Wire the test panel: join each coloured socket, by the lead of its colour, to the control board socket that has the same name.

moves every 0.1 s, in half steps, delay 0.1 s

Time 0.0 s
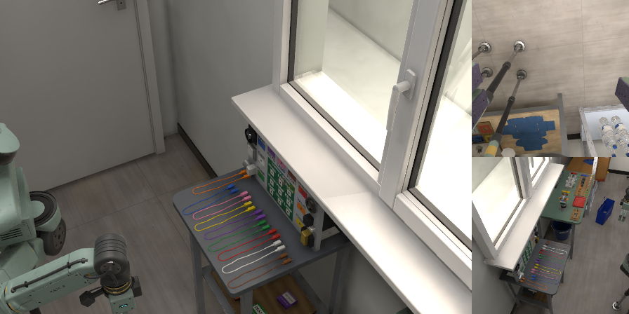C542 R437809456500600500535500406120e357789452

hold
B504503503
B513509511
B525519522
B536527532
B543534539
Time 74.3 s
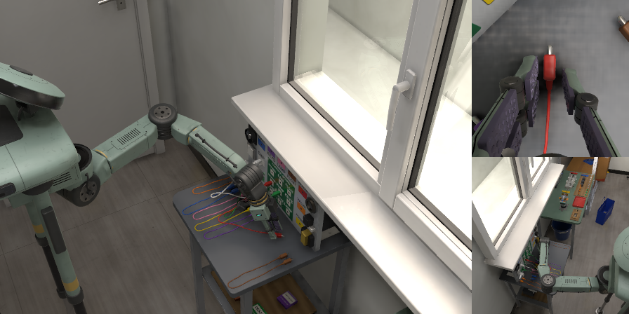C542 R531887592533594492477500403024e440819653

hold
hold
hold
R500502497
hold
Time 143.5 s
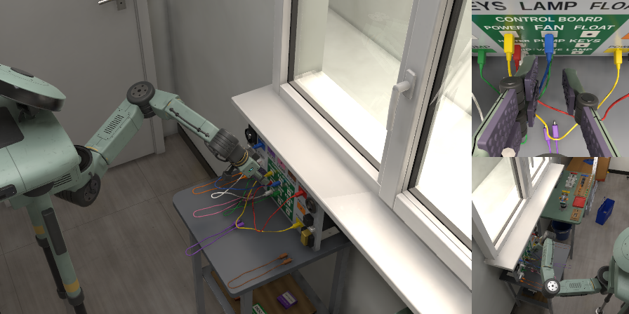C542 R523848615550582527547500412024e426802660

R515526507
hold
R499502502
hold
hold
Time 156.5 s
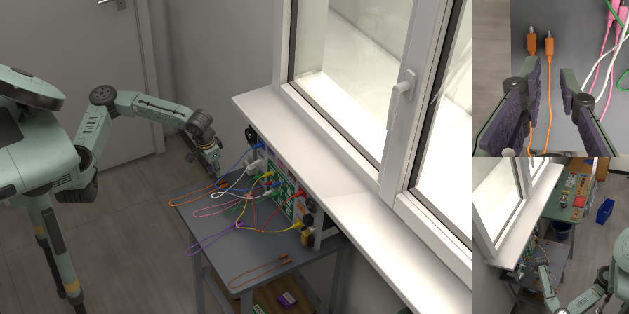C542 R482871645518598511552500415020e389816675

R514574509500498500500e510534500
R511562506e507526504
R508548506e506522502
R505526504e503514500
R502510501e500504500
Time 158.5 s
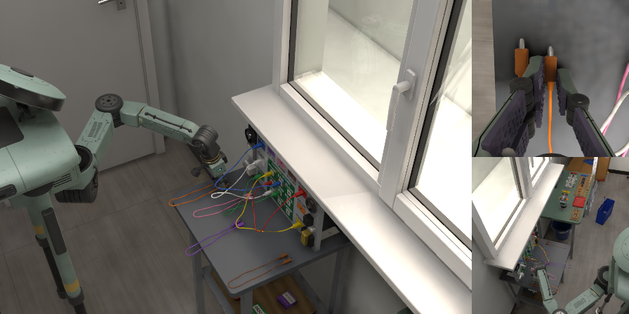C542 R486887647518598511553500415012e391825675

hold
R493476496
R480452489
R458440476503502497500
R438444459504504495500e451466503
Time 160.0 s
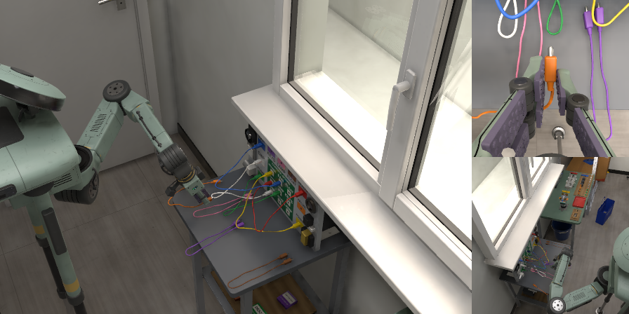C542 R475864605534592519548501412011e406807670

R589492439503500490500e599490447
R601496472503500490500e568496458
R605502511e536506478
R605508540502502494500e516514493
R592526552501500496500e507528504
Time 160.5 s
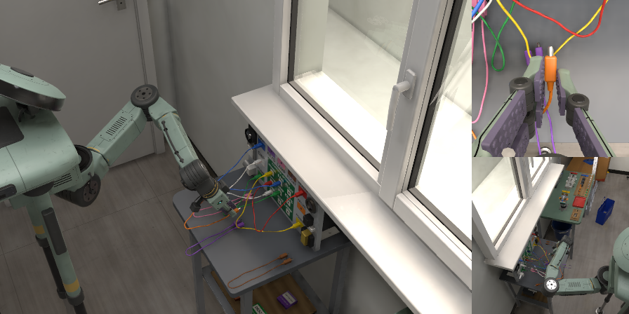C542 R498862593541589523547501412011e429804658

R580546553501500496500e507534504
R567562550e506542505
R556566551e502542507
R546560554e494534511
R538550555
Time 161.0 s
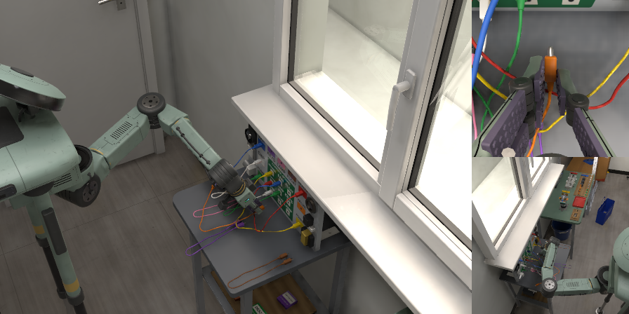C542 R518874606542588523547500412011e432812658

R534538554501500498500
R529530547
R518518528
hold
hold
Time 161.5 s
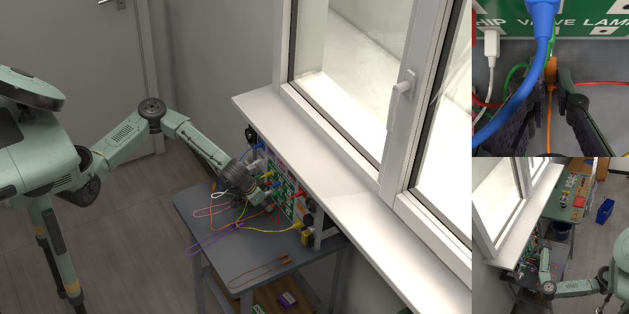C542 R526883617543587523547500412011e430818660

hold
hold
hold
hold
hold
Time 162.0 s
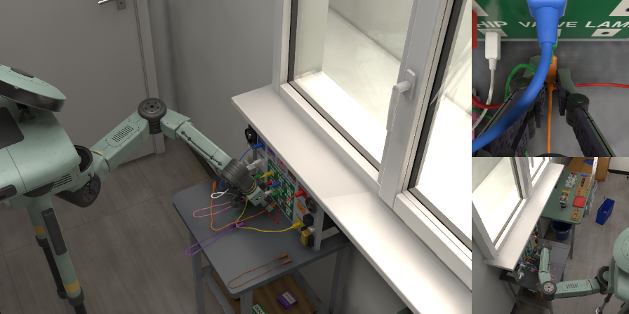C542 R526883617543587524547500412011e430819660

hold
hold
R506502505
R512502510
R512502510
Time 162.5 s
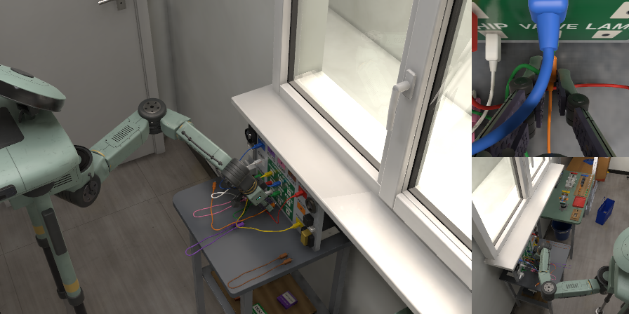C542 R527883618543587524547500412011e430819660

R512500507
R512500507
R512502507
R509502508
R509502508500500500500e500494500
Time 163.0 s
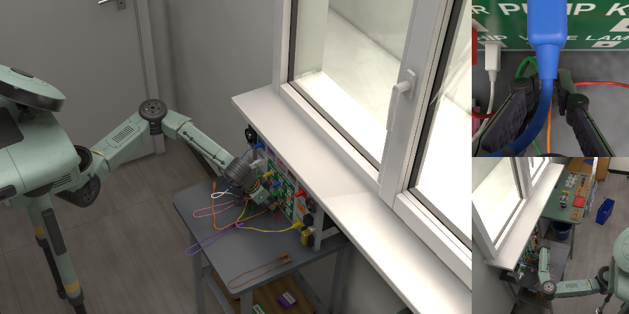C542 R529883619543587524547500412011e431819659

R508496509502500494500
R506492508506500487500
R506492505508500484500
R505492504508500484500
R505490504508500484500
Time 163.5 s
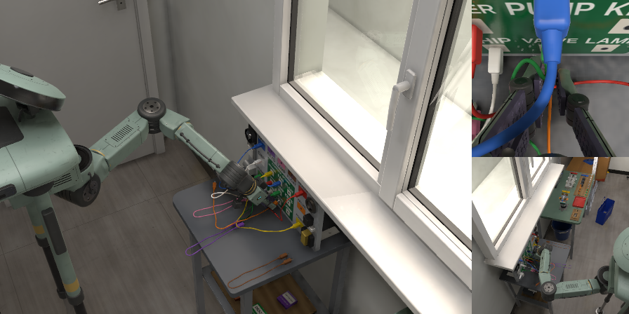C542 R529883619551582527547500412011e430819660

R506490505508500484500
R509494505506500489500e500498500
R513498506502500494500e500494500
R516498508
R522500511
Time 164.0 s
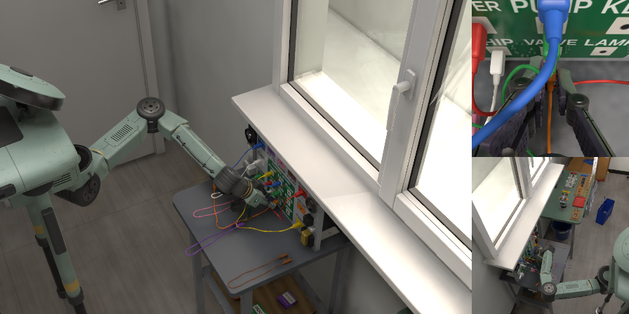C542 R529882619557576531547500412011e429819661

R525500513
R527500514
hold
hold
hold
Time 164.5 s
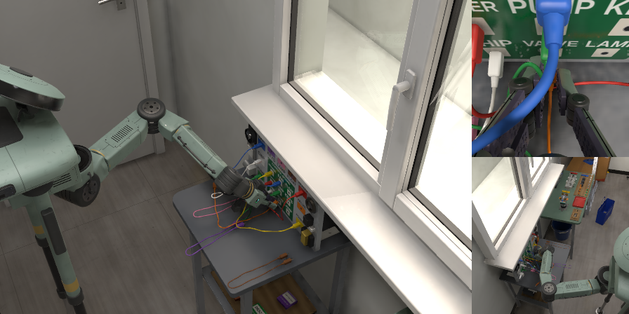C542 R529883619556577531548500412011e429819661

R516492508
R511492506
R505492504
R500492500
R498494499
hold
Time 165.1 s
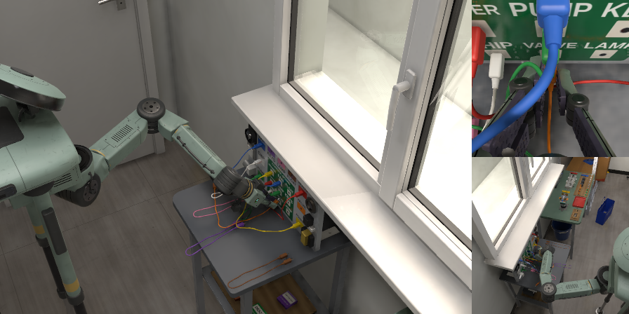C542 R529882619558575531547500412011e429819661

hold
hold
R493498496
R484500492499500502500
R485502490495500509500
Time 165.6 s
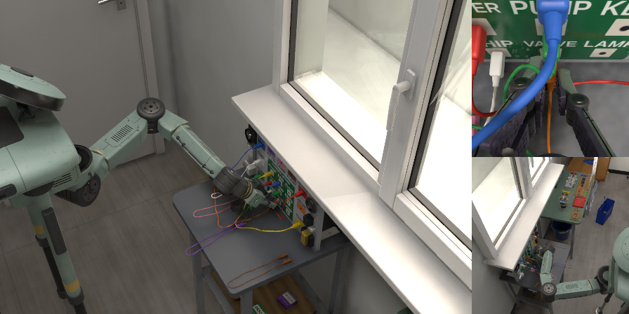C542 R528882619558575531547500412011e429819661

R491504492492500519500e508488494
R495506496488500524500e509486492
R498504496488500524500
R498502499492500516500
R500500500
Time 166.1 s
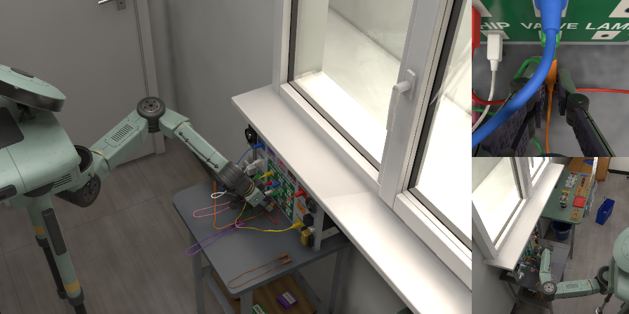C542 R526883617546585525547500412011e430818660

hold
hold
R500498500506500489500
R497494500509500479500
R497492500513500475500
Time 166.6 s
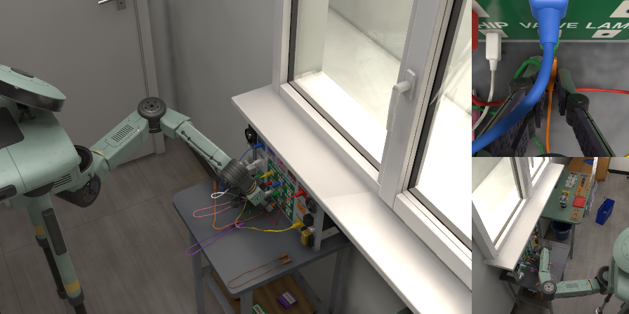C542 R526883617545586525547500412011e430818660

R497494500512500476500
R498498499507500485500
R500498500
hold
hold
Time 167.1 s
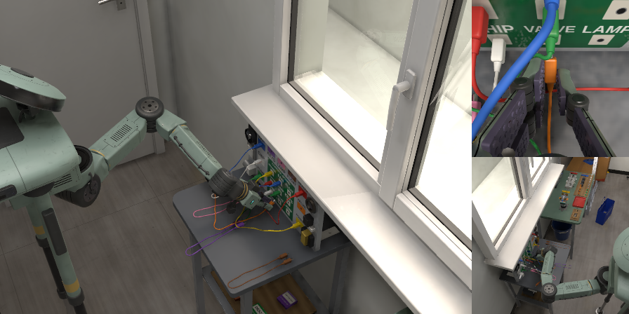C542 R526882617558575531547500412011e428819662

R506502502
R511502506e507496495
R512502507
R511500506
R509500505500502500500
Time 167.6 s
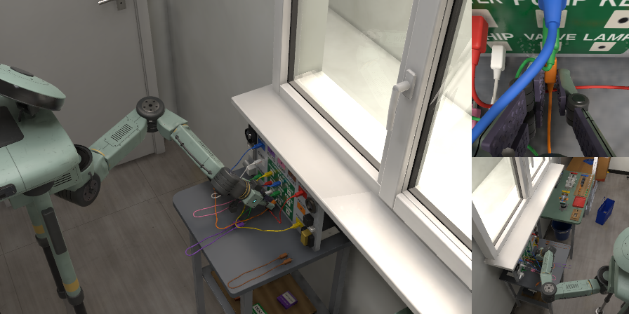C542 R527882618558576531548500412011e428818661

R507500504
R509500505
R509500505
hold
hold
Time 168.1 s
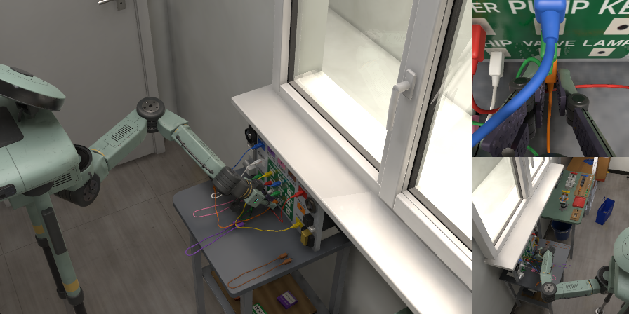C542 R529882619558575531547500412011e429818661

R509500505
R511500506
R515500510
R521502512
R523504513
R526504516
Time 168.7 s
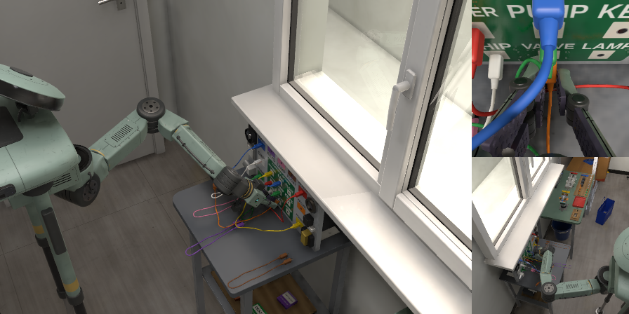C542 R530882619558575531547500412011e429819661

R526504516
hold
R523500513
hold
R518496512503500497500
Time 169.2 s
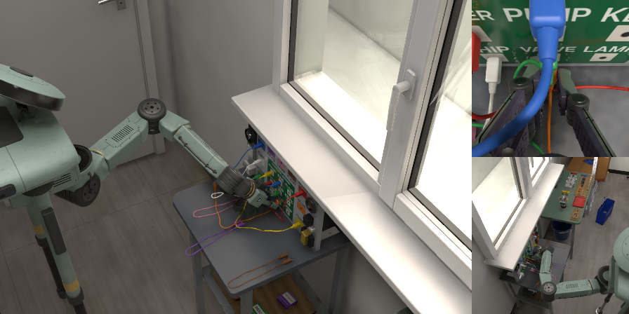C542 R531883620557576530547500412012e430819660

R514494509
R508494506e501492498
R502492504e496488502
R499494502
R497496500
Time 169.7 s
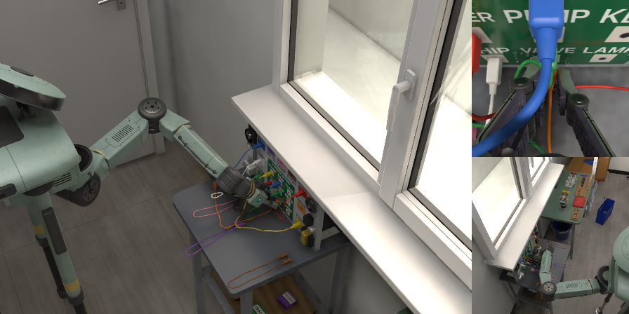C542 R531883620558576531547500412011e430818661

hold
hold
hold
R491500495
R482500490
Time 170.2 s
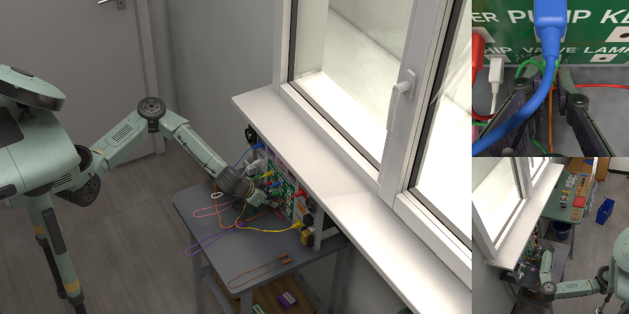C542 R530882620558575531547500412011e429818661

R477498487
R477498487
R485500493
R494500498
hold
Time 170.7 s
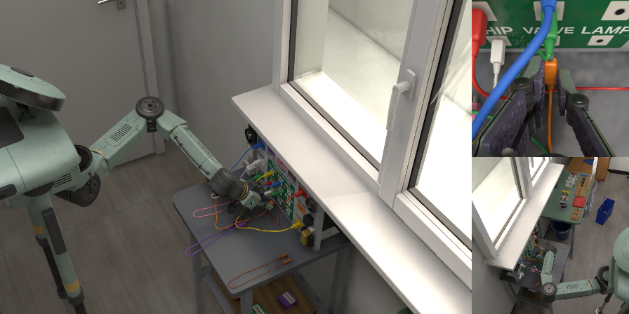C542 R526882617558575531547500412011e428818662

hold
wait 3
R505502504
R511502506500498500500
R513502506
R512500505
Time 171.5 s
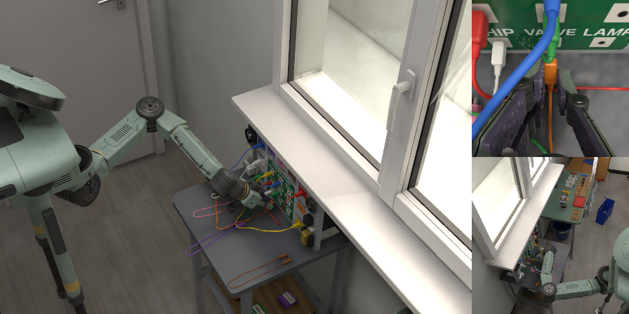C542 R527882618558575531547500412011e428818661

R509500505
R507500504
R507500504e500494500
R507500504
hold
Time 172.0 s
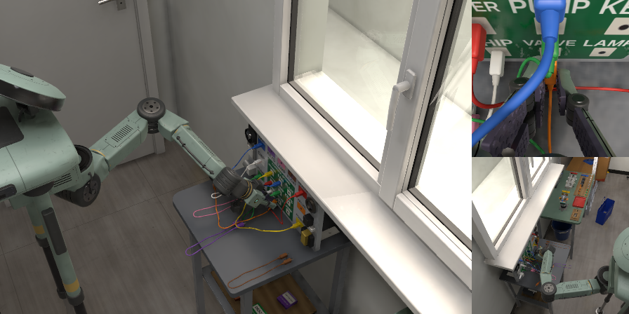C542 R529882619558575531548500412011e429819661

hold
hold
R503500503
R506500505
R512500507
R517502511
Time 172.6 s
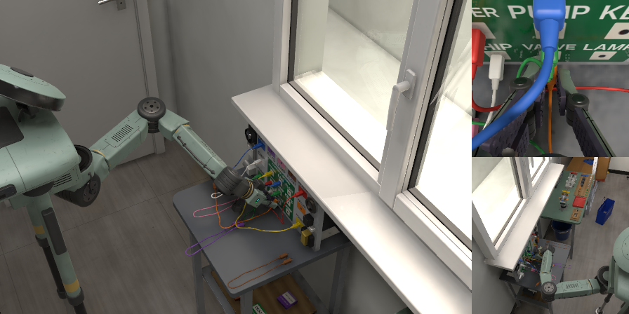C542 R530882620558575532548500412011e429818661

R518502510
R518502512
R518502512
hold
hold
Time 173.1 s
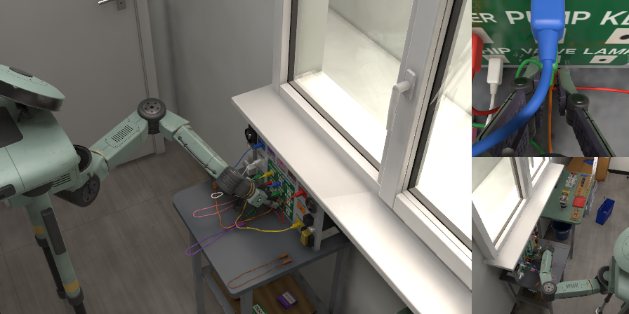C542 R531882620558575531548500412011e430819660

R514500509
R508500506
R502498504
R497498500
R497498500
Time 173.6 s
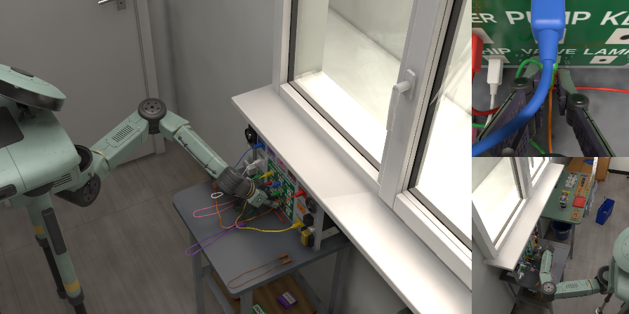C542 R531882620558575531548500412011e430819660

Re500494500
hold
hold
R491500495
R482498490
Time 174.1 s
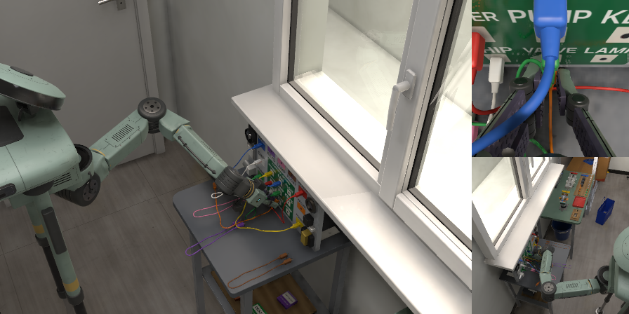C542 R530882620558575532548500412011e430818661

R476498488
R477498487
R486500491
hold
hold
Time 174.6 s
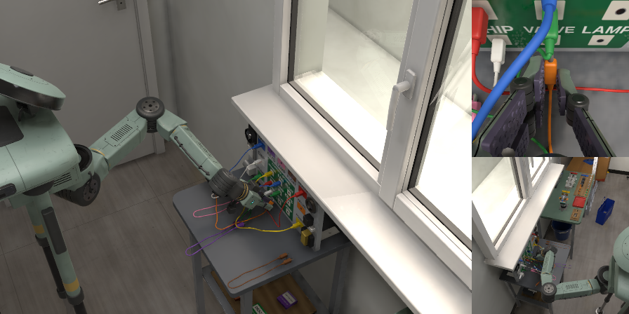C542 R526882617558575532548500412011e428818661

hold
R489500494e495492503
R482500490e496492502
R485500493
R494498498
hold
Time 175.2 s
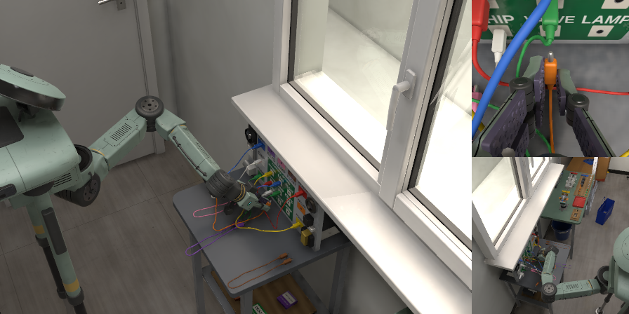C542 R523882616558575532548500412011e428818662

hold
R491488485493500512500
R483476473486500527500
R480472465482500534500
R481478466482500534500e518478484
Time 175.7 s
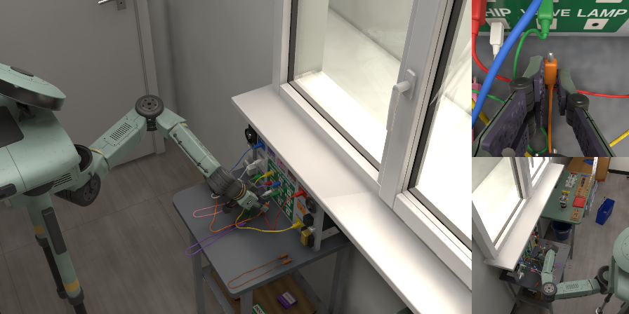C542 R521880613551581528548500412011e428816661

R487492471482502534500
R493502476482502534500
R498510477482500534500
R498514477482500534500
R497516479482500534500
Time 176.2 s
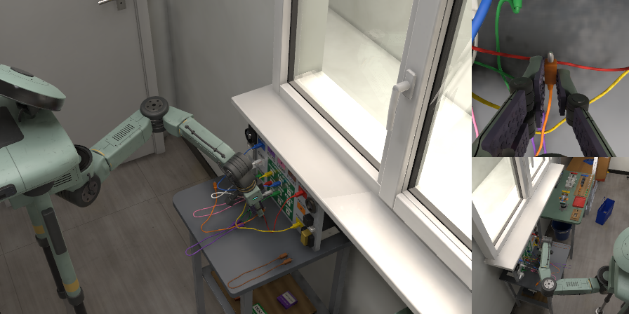C542 R518878606524596513547500412011e435815656

R498516480483500533500
R498524483486500527500e528520476
R499530489490500518500e520518483
R498534496495500509500e509516492
R498532499
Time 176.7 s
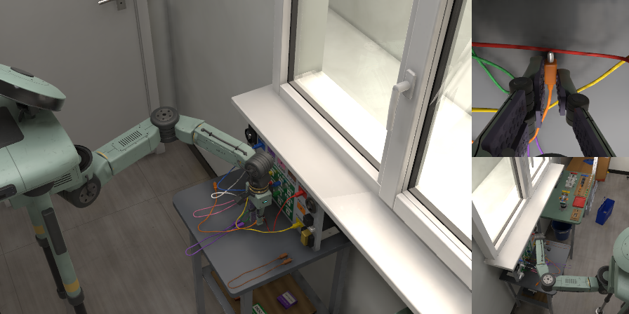C542 R518883601498600499547500412011e442821650

R500520500
hold
hold
R500502500500500500513
hold
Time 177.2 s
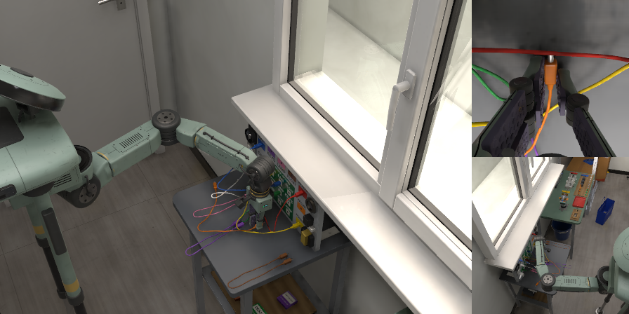C542 R518887601497600498547500412011e443823650

hold
hold
hold
hold
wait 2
R497498500507506488497
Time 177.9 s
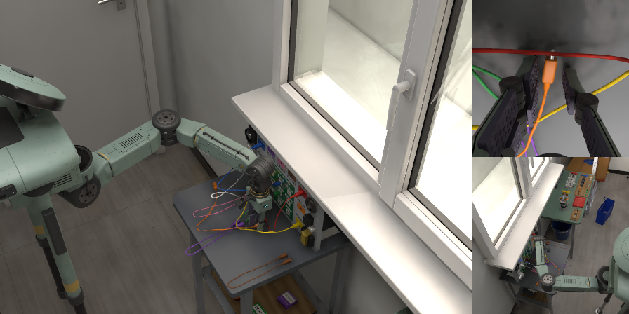C542 R518887601497600498547500412024e443823650

R494496501513512475500
R492494501515514469500
R492496501514514467500
R493502499512514466500
R494506498510512469500e470494524
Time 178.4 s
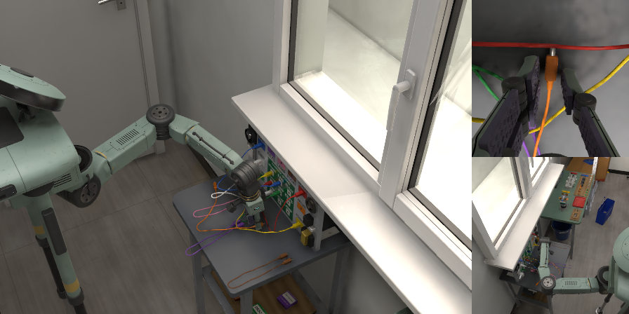C542 R516887601517598508539500408021e437820655

R496504499505508481500
R498502499504504493500
R500504500
hold
R500504500499500502479
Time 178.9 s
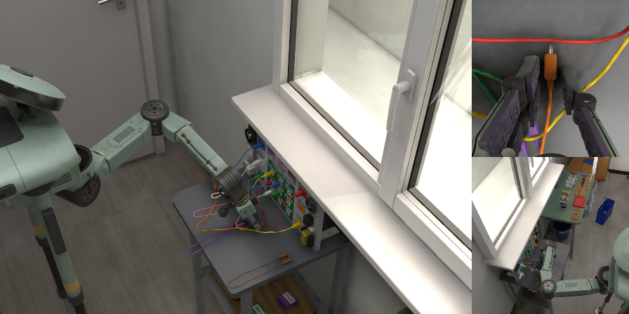C542 R515887601533594512533500405021e433819658

hold
hold
hold
hold
hold
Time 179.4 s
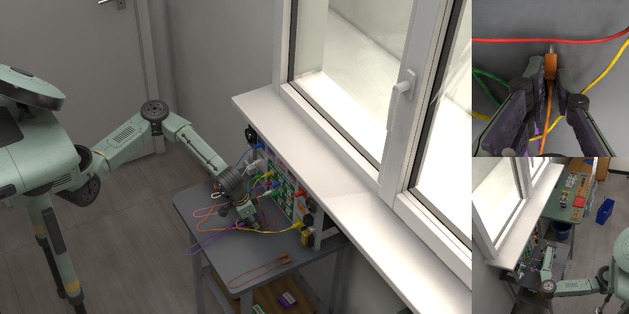C542 R515887601532594512533500405012e433819658

hold
hold
R500480500500496497500
R500458503501492493500
R504444517506484487500e489464504
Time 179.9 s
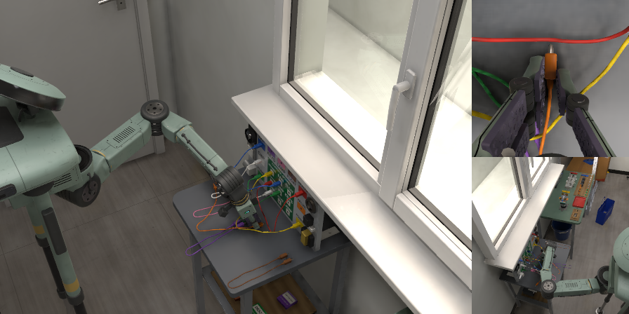C542 R515886601533594512533500406011e433819658

R513452531510478482500
R526482553508480484500
R535514565505488488500
R542530563e494520508
R540526549e503514500
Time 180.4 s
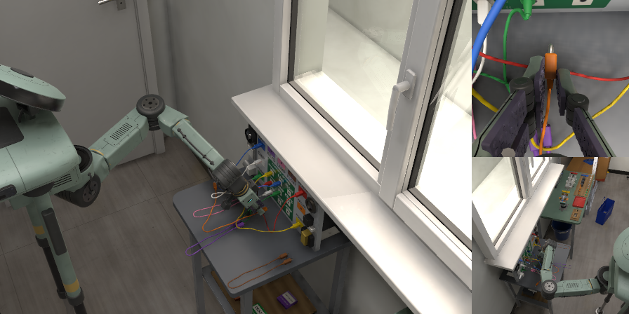C542 R520879611542588522546500411011e430815660

R528516526501500498500
hold
hold
hold
hold
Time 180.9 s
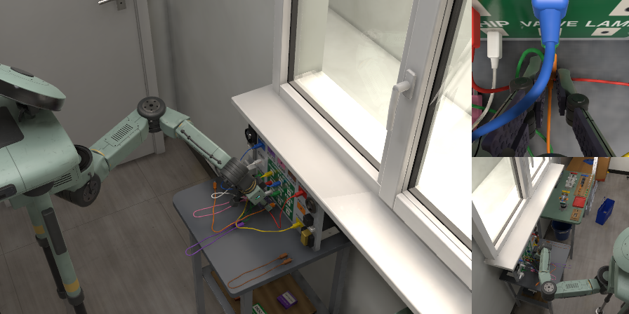C542 R525882617543587523547500412011e430817660

hold
hold
hold
hold
hold
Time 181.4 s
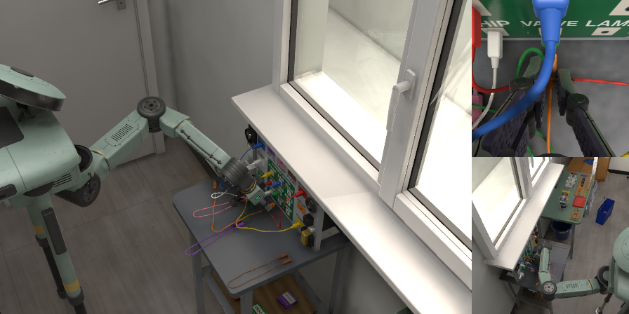C542 R525882617543587523547500412011e430817660

hold
hold
R506500502
R512500507
R513500506
R511500506
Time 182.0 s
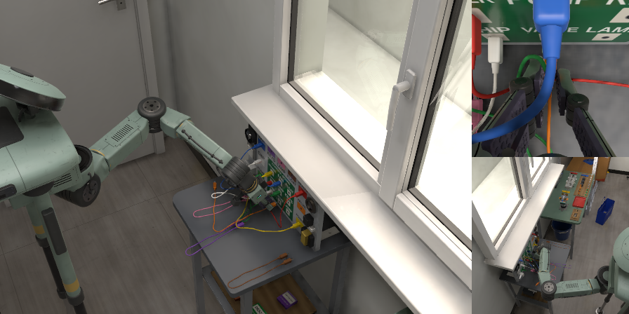C542 R527882618543587523547500412011e430817660

R509500505
R507500504
R509500502
R509500502
hold
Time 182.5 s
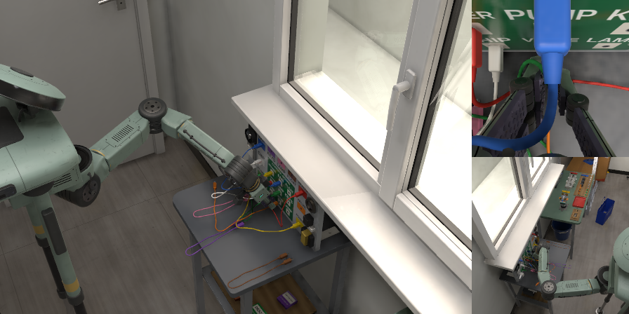C542 R529882619543588523547500412011e431818659

R506500502
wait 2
R506496502506500489500
R504494501511500478500
R504492501513500472500e489496507
R504492501513502475500e489494507
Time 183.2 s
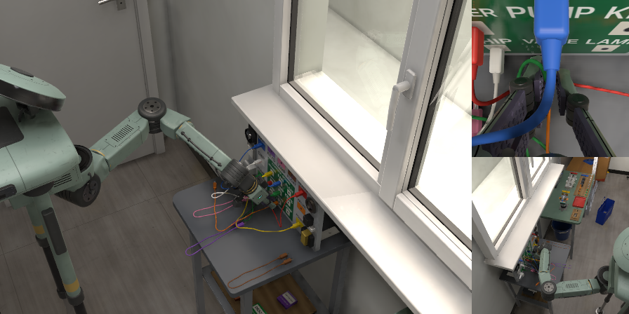C542 R529882619550583527548500412011e430818660

R506494502510502482500
R507498504
R513500506
R516502508
R519502508
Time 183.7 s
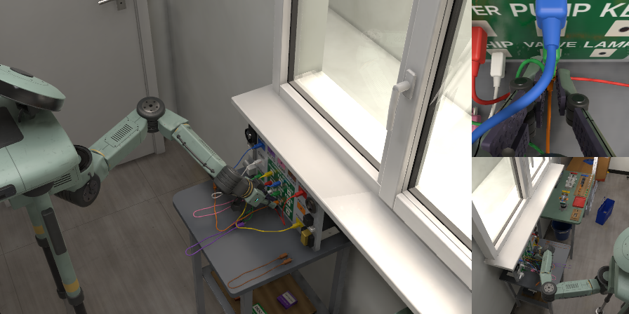C542 R529882619557576531547500412011e429818661

R520504511
R518504510
hold
hold
R511502506
R506502505
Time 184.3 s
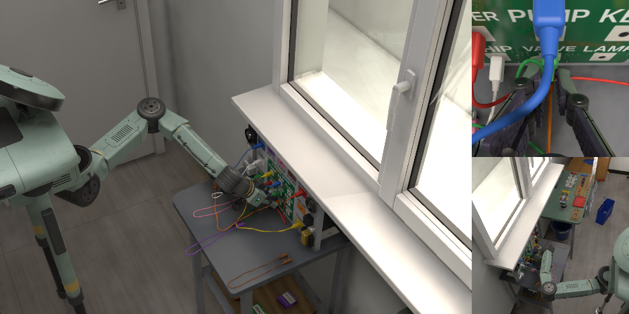C542 R530882620557576531547501412011e430818660

R502500501
R500500500
R498500499
hold
hold
R498500499500500500513
